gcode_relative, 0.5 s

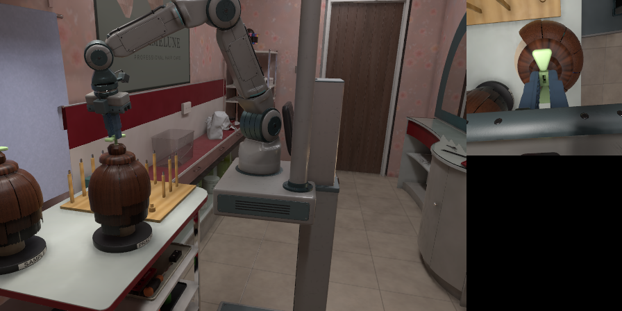R 455 249 1139, -1 -20 -98, -100 5 0, 12. Base. Camera -76 1142 1355, 19 -94 -27, -98 -20 2

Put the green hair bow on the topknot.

G91 G1 X-0.4 Y-0.6 Z-13.1 A0.0 B0.0 C0.0 S7.0
